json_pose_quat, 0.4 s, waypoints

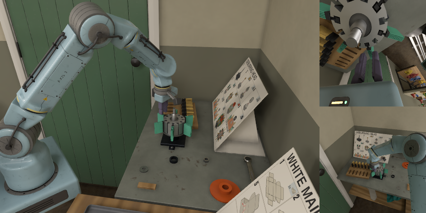R 572 -58 123, -1 4 -100, -97 -23 0, 15. Camera 63 -749 606, 52 71 -47, 81 -59 -1
{"arm": {"position": [0.572, -0.058, 0.123], "rotation": [0.013, -0.785, 0.619, 0.014], "gripper": 0.015}}

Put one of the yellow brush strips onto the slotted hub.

{"arm": {"position": [0.596, -0.060, 0.148], "rotation": [0.000, -0.650, 0.760, -0.002]}}
